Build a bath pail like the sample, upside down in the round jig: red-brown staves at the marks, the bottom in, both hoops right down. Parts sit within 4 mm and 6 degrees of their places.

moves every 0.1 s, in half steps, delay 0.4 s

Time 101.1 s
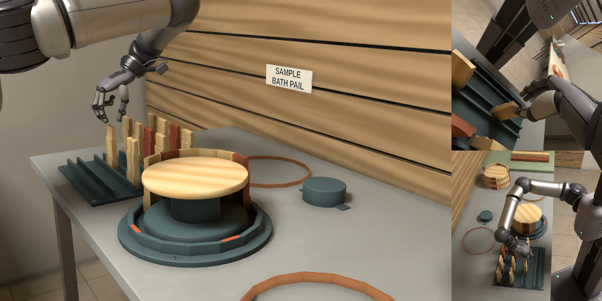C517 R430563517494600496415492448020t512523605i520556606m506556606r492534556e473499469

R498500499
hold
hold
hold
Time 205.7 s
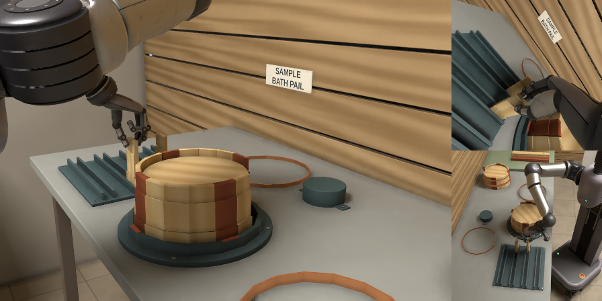C517 R448568489506600504584493554009t513528605i520550606m505550606r492534555e482493436

Rt501512496i499496497m500496497r500500498
Rt501514495i499495497m500495497
Rr500500497
Ri499493498m499494498
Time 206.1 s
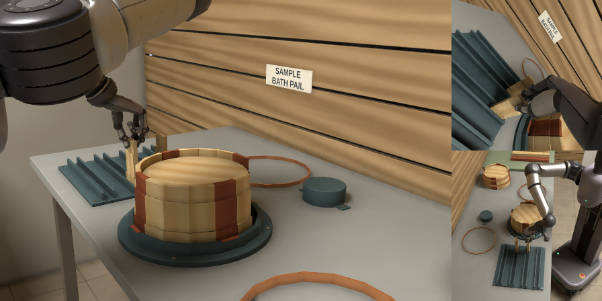C517 R448568489506600504584493554006t513529605i520546607m505547605r492534555e482493436

R498496499r500500498
R498486499r500500498
R498472499500498500500
R498450499500492500500r500500498
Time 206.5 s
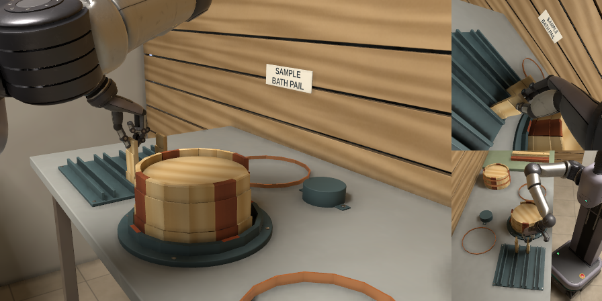C517 R448569489506600504584493554004t513531604i520547606m506548605r492534552e482493436

R498432499500484500500e522468476
R500418497500472500500r500500498
R501414496500462500500
R505412494500456500500
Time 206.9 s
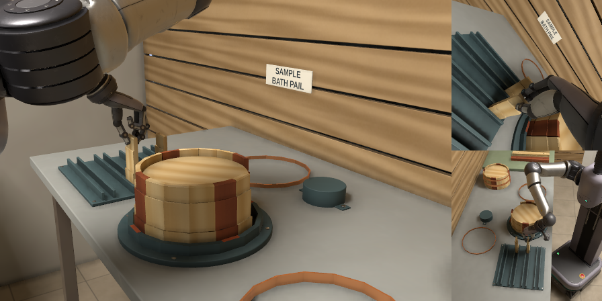C517 R448565489506600504583493555004t513530604i520547606m505547606r492534550e482491435

R510412490501454498500m500494497r500501499
R519416482500454500500e558476434
R530424475500454500500
R542434467500454500500
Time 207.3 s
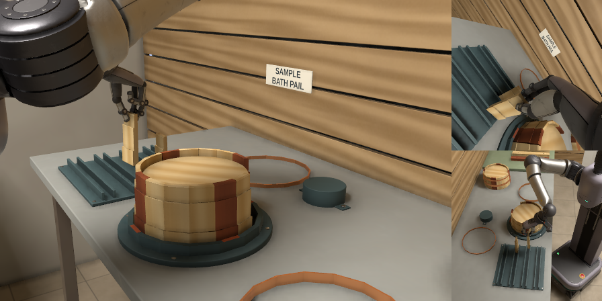C517 R448550489505600505570493571004t513530604i520547606m505547606r492534548e489484428

R552446460500454500500t502512496r500501499
R559460455500454500500
R563472450500454500500
R567484448500454500500
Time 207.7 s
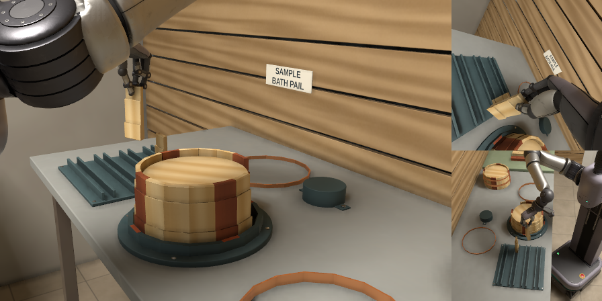C517 R453537485503600506548493588004t513530604i520547606m505547605r492535548e500480416

R568492447500454500500
R568496447501454498500
R567498448500454497500
R568498450500454497500
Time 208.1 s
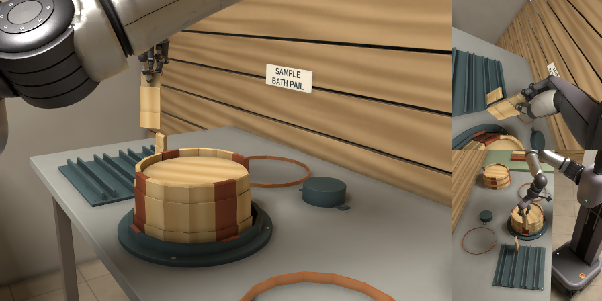C517 R465531477501600507521493597004t513530605i521547606m505547605r492536547e513486397

R568500450498454499500
R570500448500454500500
R570498448500454500500
R570498448500452500500
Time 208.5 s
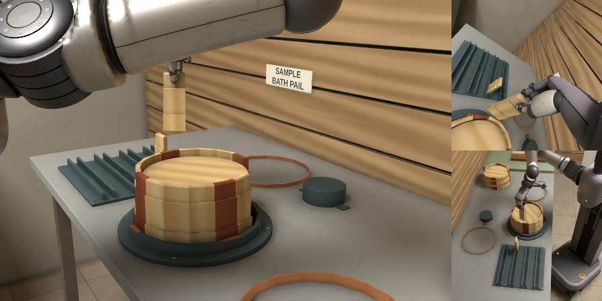C517 R477531468500600507494493600004t513530605i521547606m505547605r492536547e519498379

R568498450498452499500
R568498450500452497500
R568500450500454497500
R568502450501454498500
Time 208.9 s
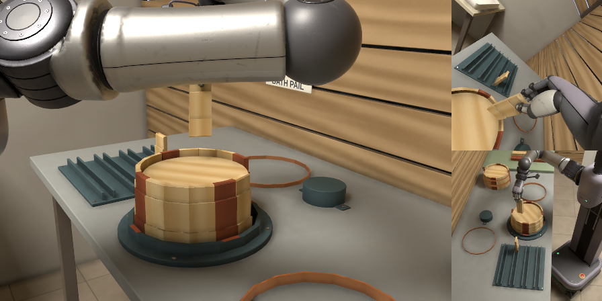C517 R490531459497600507467493594004t513530605i521547606m505547605r492536547e520509366

R568506450500454500500
R566514450500452500500
R562524452498452499500
R552542457498452499500
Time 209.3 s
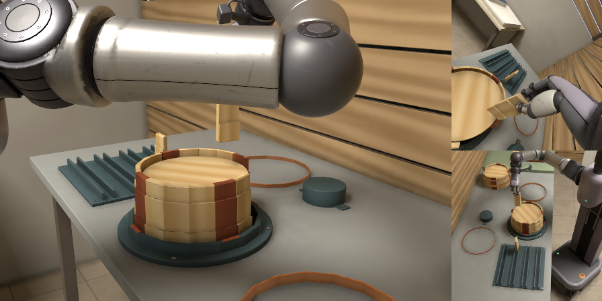C517 R502531450496600506442493581004t513530605i521547606m505547605r492536547e519515361

R540558463498454499500
R523572475501454498500
R510580485501454498500
R497584495500454500500
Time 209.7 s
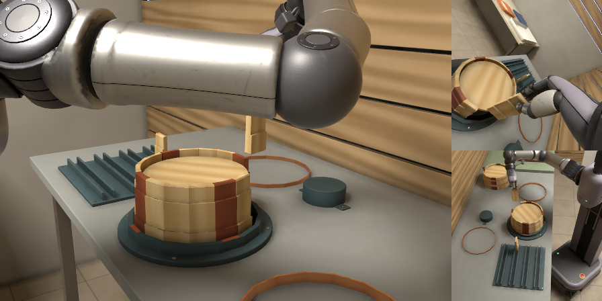C517 R513535441494600504421493561004t513530605i521547606m505547605r492536547e518516360

R490584500498456499500
R485574503498466499500
R485562503501478498500
R489540501
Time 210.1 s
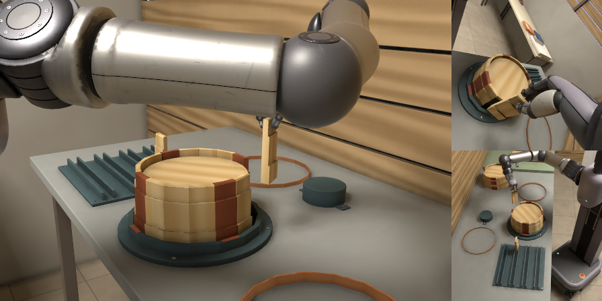C517 R516549438493600503407493537004t513530605i521547606m505547605r492536547e519515362

R494520501
R497506500
hold
hold
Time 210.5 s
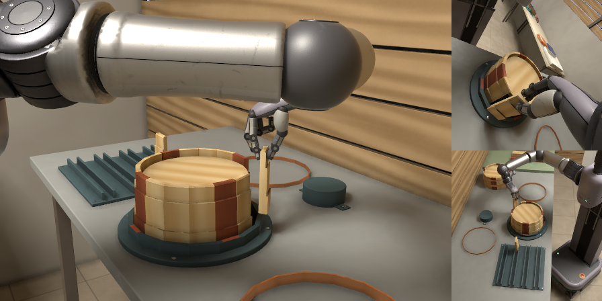C517 R514560438493600502403493521004t513530605i521547606m505547605r492536547e520513365

hold
hold
R497498500
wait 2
R496500505502500504500
R492500507505500509500
R484502507
R477502507
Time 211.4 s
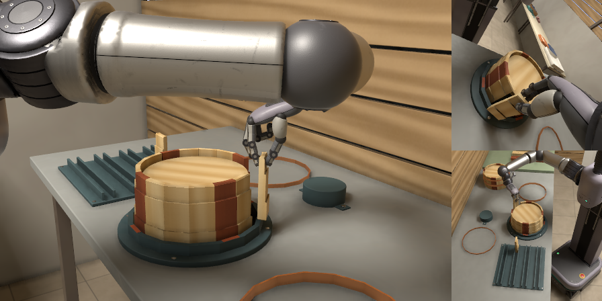C517 R514561438493600502403493521004t513530605i521547606m505547605r492536547e520513365

R476502504502502501500
R483502502
R489502501500504500500
R493502499
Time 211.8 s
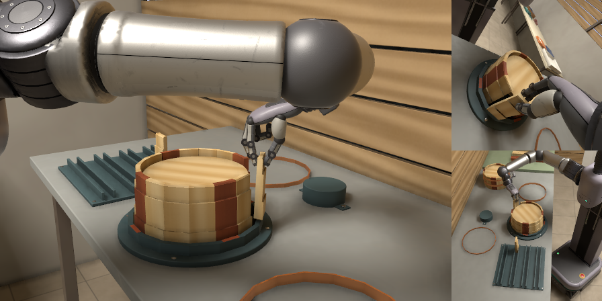C517 R513562439489599504403489521004t513530605i521547606m505547605r492536547e520513366

hold
hold
hold
R498502499
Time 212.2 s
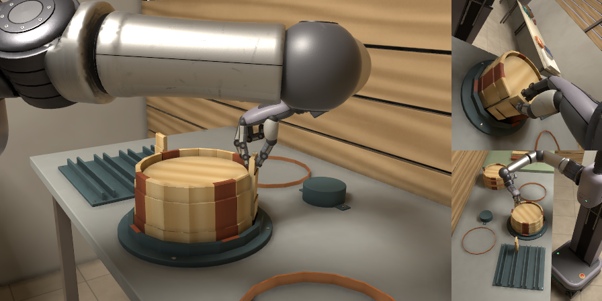C517 R510562440489599505403488523004t513530605i521547606m505547605r492536547e520514365

R497506497502500501500
R497512497
R496514499501500498500
R493512499499500494500
R490508502498502490500
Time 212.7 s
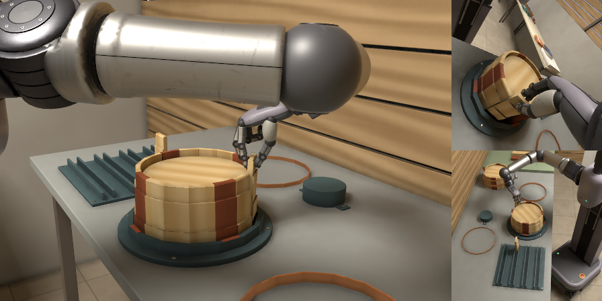C517 R510563439489599505403488523004t513530605i521547606m505547605r492536547e519514364

hold
R494500501
hold
hold
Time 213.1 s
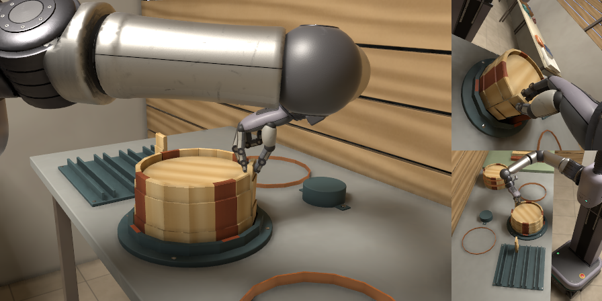C517 R509565439490599505403489523004t513530605i521547606m505547605r492536547e519515364

R499504502t502509497i499495498m500496498
R497510503t501503499i500498499m500499499
Rt500499500i500501500m500501500
Rt500498500i500502500m500502500
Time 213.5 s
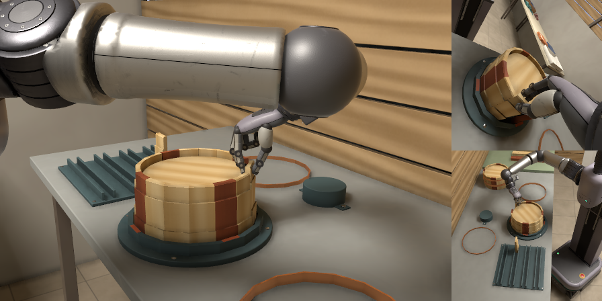C517 R509566439493600504403492524004t513530605i521547606m505547605r492536547e519515364

Rt500497500i500504500m500503500
R498496499t500496500i500505500m500504500
R497480500500506500500t500495500i499508500m500506500r500499504
R496462502500514500500t500497500i499505500
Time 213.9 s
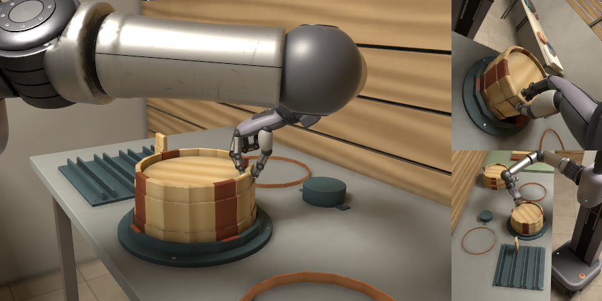C517 R509567440493600504403492524007t513528605i521548606m506548606r492536547e519514364

R488454511500526500500r500500505
R481460521500538500500r500499505
R474474533500544500500r500499504
R467488541500546500500r500499503
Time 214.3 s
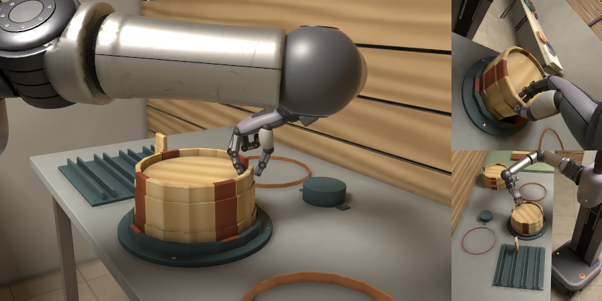C517 R508564440493600504404492527018t513524605i520555606m506554605r492535550e519515363

R464494545500546500500
R462498544500548500500
R462498544500548500500
R462498544500548500500
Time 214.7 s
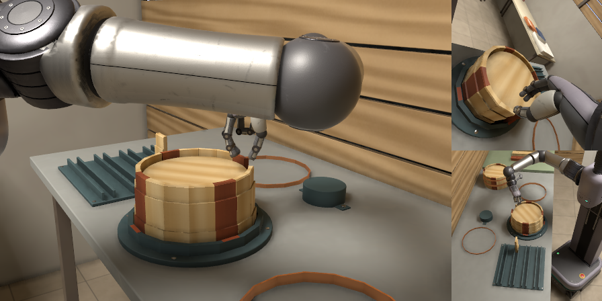C517 R505559445495600506413492549019t513523605i520555606m506555605r492534555e518517360

R462498544500546500500
R461498546502546501500
R461500546502546501500
R462500544502548501500
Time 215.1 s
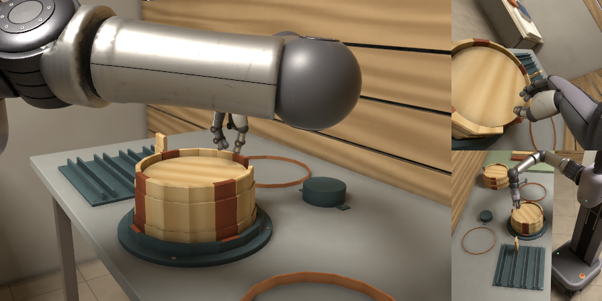C517 R499559452497600507431493572019t513523605i520555606m506555605r492534555e519516361

R462498544499548502500
R462498544499548502500
R462498547500548500500
R461498546502548501500
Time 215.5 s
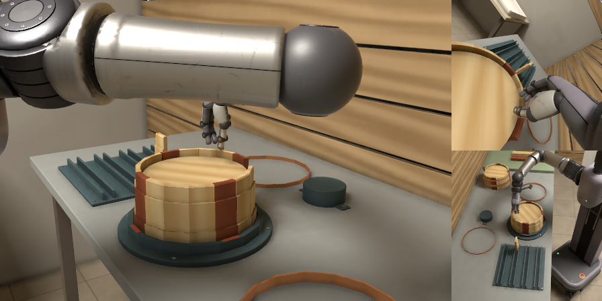C517 R492559460499600507454493588019t513523605i520555606m506555605r492534555e520513365

R461498546502548501500
R462498544502548501500e494466575
R464498545502548501500e489468581
R464498545502548501500e484468584
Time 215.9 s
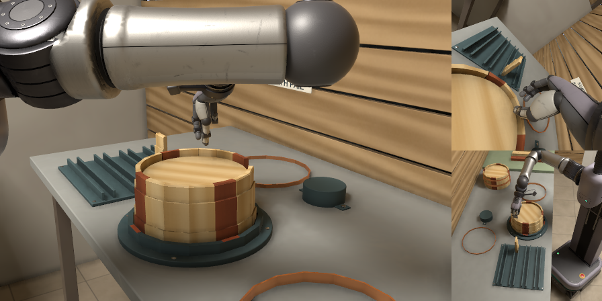C517 R486559468500600507481493598019t513523605i520555606m506555605r492534555e520507375

R462498547502548501500e477468589
R461498546500548500500e471474594
R462498544500548500500e463476594
R462498544502548501500
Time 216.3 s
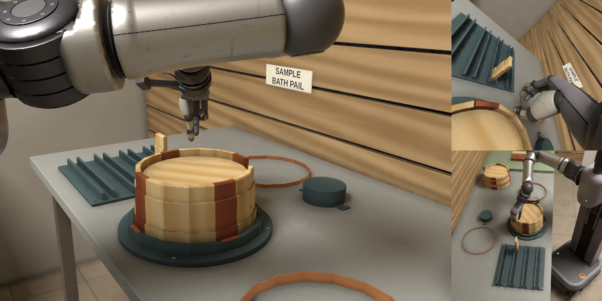C517 R480559476502600507510493599019t513523605i520555606m506555605r492534555e519500389

R462500544502548501500
R462500544502546501500
R462498544500546500500
R462498544500546500500
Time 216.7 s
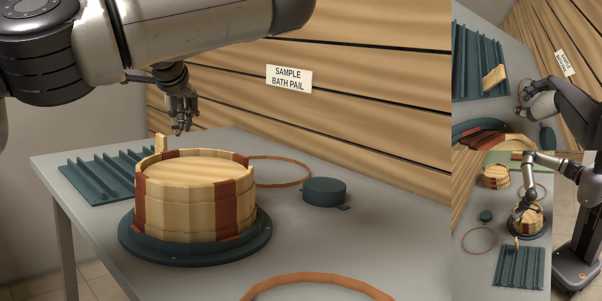C517 R474559484504600506538493592019t513523605i520555606m506555605r492534555e512496405

R462500544500548500500
R463506542500546500500
R471520533500544500500
R478534521500538500500e452528547
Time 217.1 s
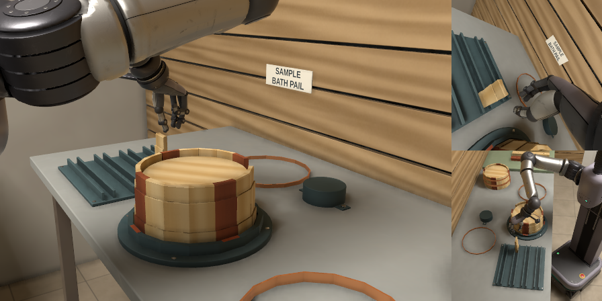C517 R467559492505600505562493578019t513523605i520555606m506555605r492534555e502493420

R488538508501526498500
R495534503
R500520500
R498510499
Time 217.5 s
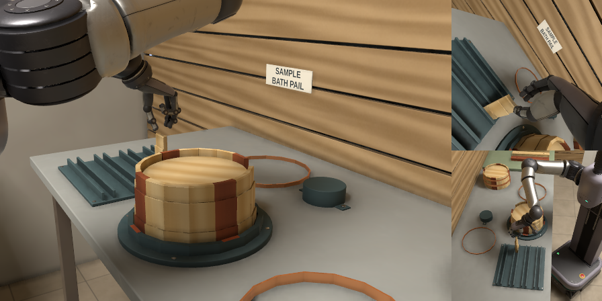C517 R462562498506600503581494558019t513523605i520555606m506555605r492534555e491495431

hold
hold
hold
R498504499502498501500t500506500i500494500m500494500
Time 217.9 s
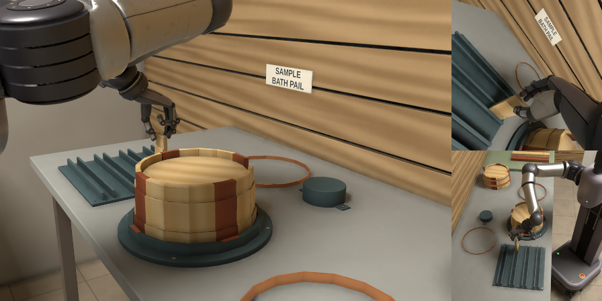C517 R462567499506600503584493554019t513523605i520555606m506555605r492534555e489498433

R498508499
R498508499t500506500i500493500m500494500
Rt500505500i500493500m499494500
Rt500505500i500493500m500494500
Rt500501499i500497499m500498499
Rt500506498i499496498m500498498
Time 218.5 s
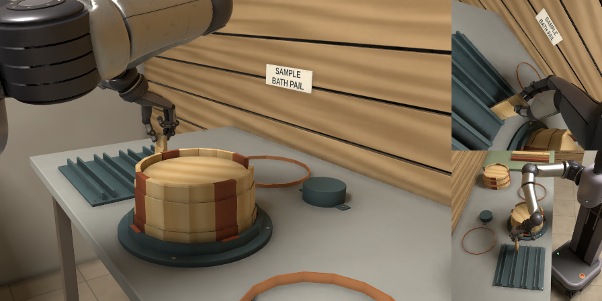C517 R462568499506600504584493554010t513528605i520551606m506550606r492534555e489499433

Rt501511496i498495497m499497497r500500498
Rt501515495i499496497m499496498
Rr500500497
Ri499495497
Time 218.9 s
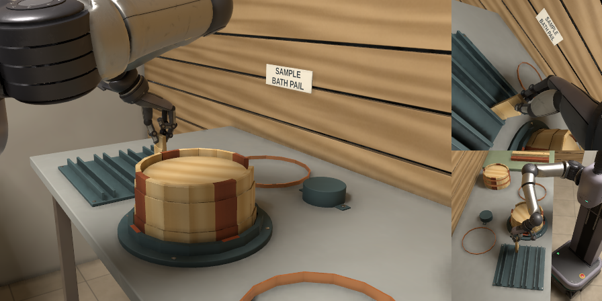C517 R462568499506600504584493554006t513528605i520546607m506547606r492534555e489499433

R498496499r500500498
R498488499t502512496r500500498
R498474499
R498456499502494501500i499493497r500500498
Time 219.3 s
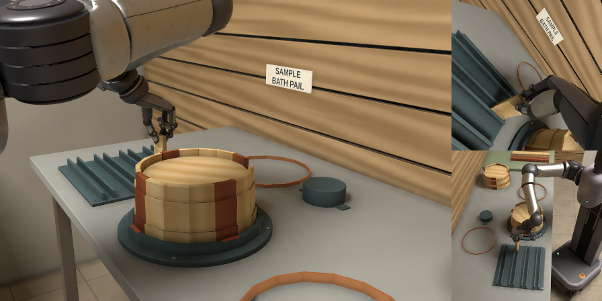C517 R462569499506600504584493554004t513530604i520547606m505547605r492534553e489499433

R498442499502486501500
R500436497500474500500t501512496r500500498e528474471
R501434496500464500500
R505436494500456500500
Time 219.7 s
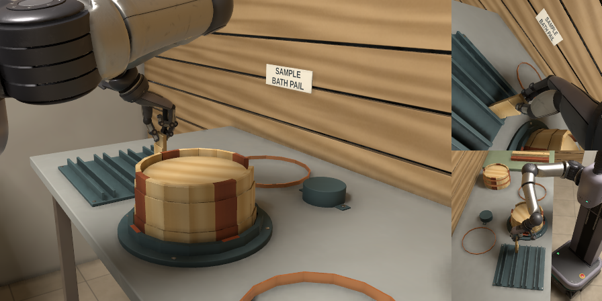C517 R462566499506600504583493555004t513530604i520547606m505547605r492534551e490497432

R508438491500454500500i498494498r500501499
R513440487500454500500
R517442483500454500500
R523446478500454500500
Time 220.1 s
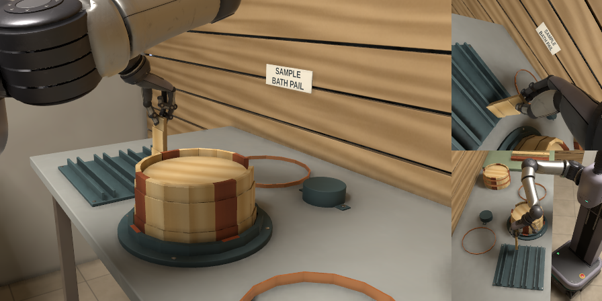C517 R462555498504600505573493568004t513530604i521546605m505547605r492534549e495492427

R530452473500454500500r499501499
R535460469500456500500
R540466466498456499500
R542474464498454499500
